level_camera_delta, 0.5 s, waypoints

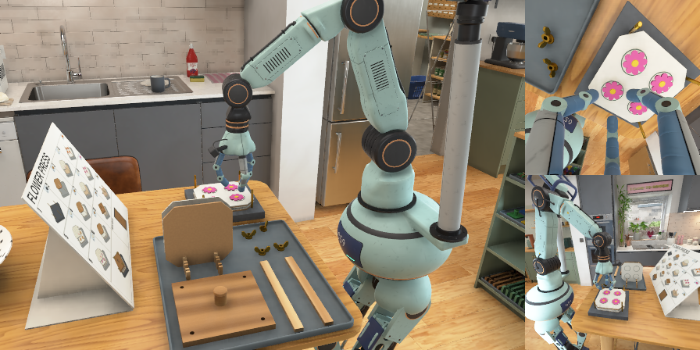R -56 505 1089, 0 100 0, -37 0 93, 46, tips 0 -31 147, 27 16 147, -27 15 146. Base. Camera 1545, 1 40 91, 100 -2 0

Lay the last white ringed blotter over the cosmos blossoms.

R500486500499500500499t500500500i500500500m501500500 B499500500
